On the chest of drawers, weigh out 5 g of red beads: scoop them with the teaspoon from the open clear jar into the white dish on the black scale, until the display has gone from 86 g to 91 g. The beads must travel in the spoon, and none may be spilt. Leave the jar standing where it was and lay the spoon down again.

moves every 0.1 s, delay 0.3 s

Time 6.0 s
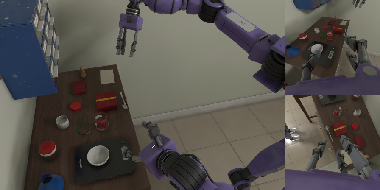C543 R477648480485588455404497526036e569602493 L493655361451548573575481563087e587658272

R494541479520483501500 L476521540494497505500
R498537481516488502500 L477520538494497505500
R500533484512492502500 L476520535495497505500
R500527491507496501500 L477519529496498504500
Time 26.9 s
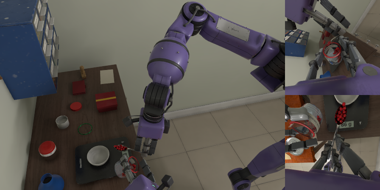C543 R498678366485598487506514599008e541591446 L489672347469535589565575493056e589667277

R474508500498500500500 L499500494503496489500
R480506500492500497500 L499500495505495485500
R486504501486500494500 L500499497507492480500
R492502502481500492500 L500499499508490475500
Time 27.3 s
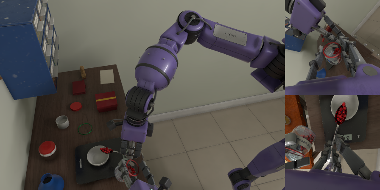C543 R485682366485598487506514599008e538597441 L488672344469534589575566501056e589666275

R496500502476501490500 L500499500510489472500
R497497502474502489500e504528527 L500500500510489472500
R497494502473504488500 L500501500508490475500
R497492501473506488500 L500499500507492479500
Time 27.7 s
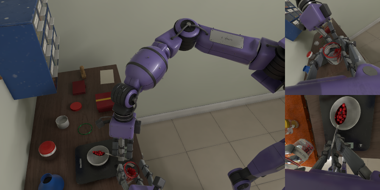C543 R478685366494595469508531595008e537606445 L488672342469535589591539516056e589664274

R496490502473508488500 L500500500507493481500
R495490503473508487500 L500500500507493481500
R495490504474508487500 L500500500506493482500
R495492504476508489500 L500501500505494484500
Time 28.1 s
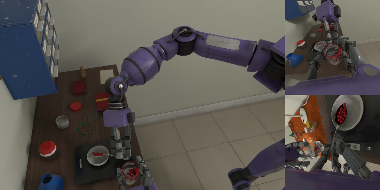C543 R477682366506575434522563574008e539619456 L488672342469535589594499533056e589662273

R496493504480507491500 L500500500504495487500
R498496503487504494500 L500500499503496491500
R499498501493502496500 L500500500502498495500
R500499500
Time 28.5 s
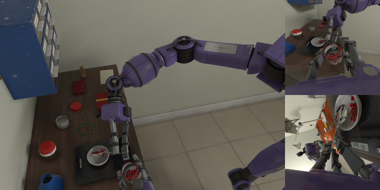C543 R474678368507543410543580542008e543633462 L488672342470534589586470541056e589661272

R500500500499500500500 L500500500
hold
hold
R500500499
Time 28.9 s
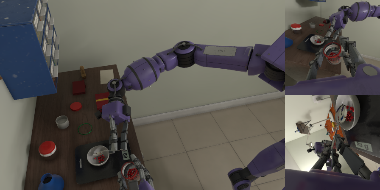C543 R473677369506530405550582529008e544639463 L488672342469534589582461543056e589660272

hold
hold
hold
hold
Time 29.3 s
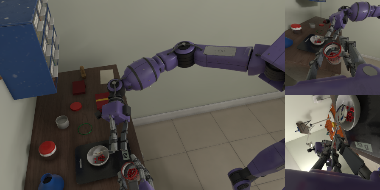C543 R473677369506530405549582529008e544639463 L488672342469534589582461543056e589660272

hold
hold
hold
hold
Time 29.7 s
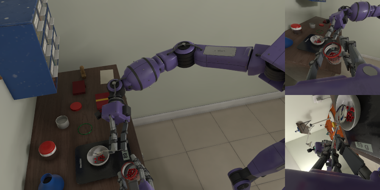C543 R473677369506530405549582529008e544639463 L488672342469534589582461543056e589660272

hold
hold
hold
hold
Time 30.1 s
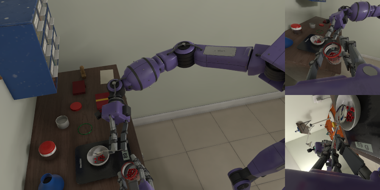C543 R473677369506530405549582529008e544639463 L488672342469534589582461543056e589660272

hold
hold
hold
hold
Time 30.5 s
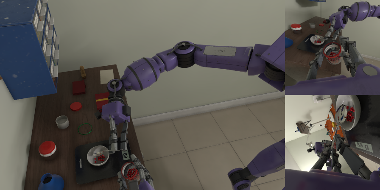C543 R473677369506530405549582529008e544639463 L488672342469534589582461543056e589660272

R502498499504498502500 L500500500498502505500
R503496498509496505500 L500499500496504510500
R505493496517493508500 L500499500494507517500
R508491496522491510500e493460492 L501500500492509524500
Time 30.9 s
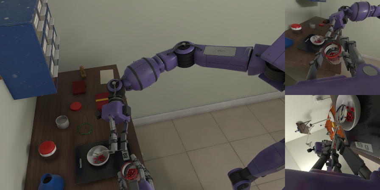C543 R473677369506530405549582529008e544639463 L488672342469534589582461543056e589660272

R512487498524490509500 L501500501492510526500
R519484499522490506500 L501499502492510524500
R529479500519490501500 L501499504493509520500
R537474501516491495500 L501499506494508517500
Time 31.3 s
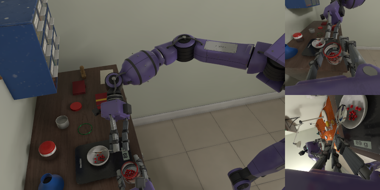C543 R476674368510552415536578551008e542627461 L488672342469535589592488537056e589661272

R543471500514492491500 L502498507495507515500
R545470499512493490500 L502497507495507514500
R545470499512493490500 L501498506494507513500
R545470499512493489500e501478491 L501498507494507513500
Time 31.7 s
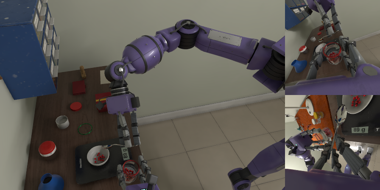C543 R488665368519574436525559576008e542611459 L488672344471535589595522522056e589663274

R545471497512493489500e499478486 L501499507495507513500
R544471496512492489500e499480484 L501499507495507514500
R541472496512493489500 L502498509495508514500
R536475497511494490500 L503497513494509514500
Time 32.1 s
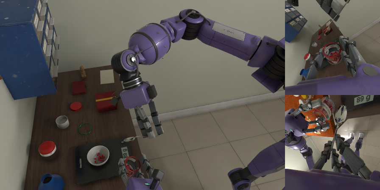C543 R508652368536581454524540588008e543600458 L489671347473537589590544509056e587663276

R525481498508495493500 L504495523492511514500
R512488499504497495500 L506494532491513513500
R501497500502498496500 L508493536491514513500
R495505501 L510494533491512512500
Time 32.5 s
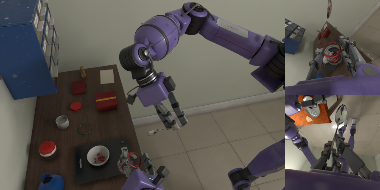C543 R525640367551582473520519596008e543592452 L490670351476539589578562494056e585663278

R494512500 L512496522494508509500
R494516500499500499500 L513498510498504507500
R492519500 L512500501500502505500
R489519501 L509500499501501503500
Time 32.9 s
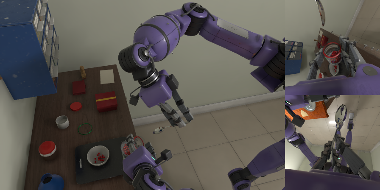C543 R527638367556580479517514598008e542592448 L493667366485547587561574471056e579659283

R487519502 L505501499
R487518502 L503500500
R488517501 L502500500
R489515501 L501500499
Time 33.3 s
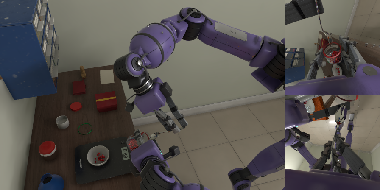C543 R523646367557579478517514597008e540596447 L498667368484548587553578467056e582661281

R490513501 L501500499
R491512501500500501500 L501500500500500501500
R494511501501500504500 L501502500500500504500
R498512501501500508500 L502503499501500507500
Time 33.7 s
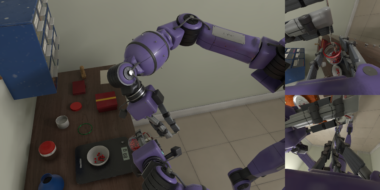C543 R518653368557579478517514597008e538601444 L499667368484547587553578467056e582662281

R502513500502500513500e506490513 L503504499502500512500
R505515500502500516500e508486516 L503506500503500515500
R506516499502500518500 L504507500503500517500
R505518499502501518500 L503508500502500518500
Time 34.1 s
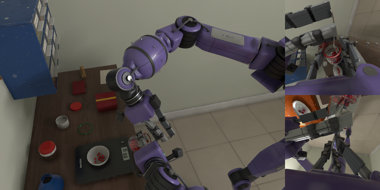C543 R515659368552583479516515598008e538602445 L500668368482546587548581467056e584663280

R503517500502500518500 L502507500503500517500
R502517501503500517500 L502507500503500516500
R502514500503500516500 L502506500502500513500
R502510499502500514500 L501504500501500509500
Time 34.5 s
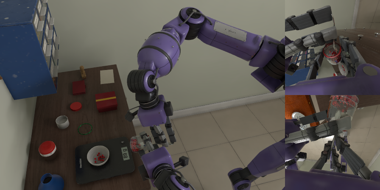C543 R517667368528594482513515598008e541597451 L501671368471537588526592470056e592672278

R501507500501500512500 L501503500501500506500
R501505500501500510500 L500502500501500504500
R501502500499500508500
R501499500497500505500 L500500500500500499500
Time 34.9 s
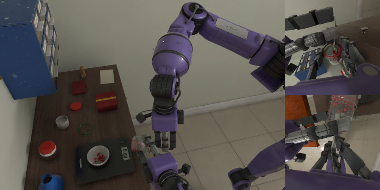C543 R518673368504599485509514599008e543594454 L502673368464528589507596473056e598679279

R503495500494500499500 L500499500499500496500
R504492500493500495500 L500497500499500494500
R503492500498500495500 L499497500499500493500
R504494499505500495500 L498497500499500494500
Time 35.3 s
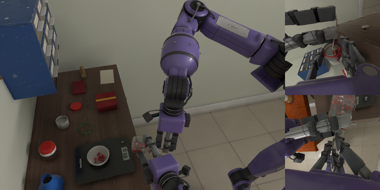C543 R519674368492598484507517598008e545592457 L502674368464526589504596474056e599681279

R504496497511499497500e493490475 L497498500499500495500
R503498498514499500500 L496499500499500496500
R504500499510500504500 L495500501
R507502500503500506500 L493500502500500499500
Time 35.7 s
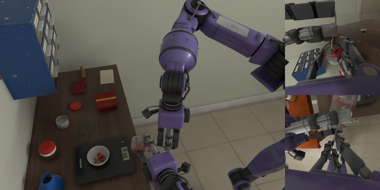C543 R521671368499598481509519598008e545592458 L502672368466530589513595472056e596677278

R508502501497500506500 L492501502500500498500
R509500500494500506500 L491502501
R511498499494500505500 L489502501500499498500
R512496498496500504500 L489501501500499498500
